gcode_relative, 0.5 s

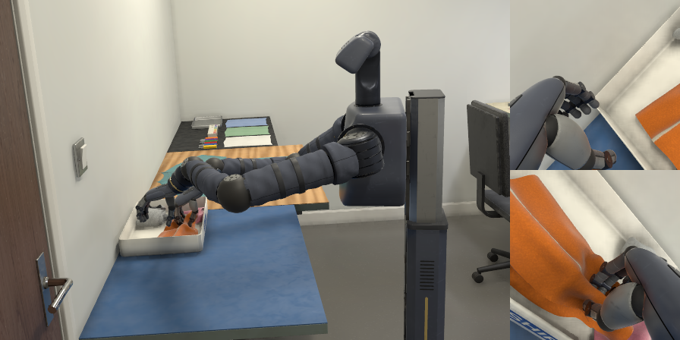R 675 -173 20, 6 -8 -100, 96 29 3, 7, tips 15 36 123, 21 58 125, 4 58 125, -13 54 122, -28 55 110. L 691 60 122, 20 -3 -98, -97 10 -21, 60, tips 15 -9 125, 21 -85 125, 4 -84 126, -12 -85 121, -27 -87 109. Base. Camera 41 1770 748, 18 -95 -26, -98 -18 -6

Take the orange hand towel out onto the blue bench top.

T1 G91 G1 X-0.4 Y0.3 Z11.9 A-2.2 B3.7 C0.0 S0.0
T1 M100 (thumb) -0.7 1.6 -0.7
T1 M100 (index) 0.4 -1.6 0.1
T1 M100 (middle) -0.2 -1.0 -0.6
T1 M100 (ring) -0.2 -0.9 0.6
T1 M100 (little) 0.9 -0.7 0.0
T2 G91 G1 X0.0 Y0.0 Z0.0 A0.0 B0.0 C0.0 S60.3
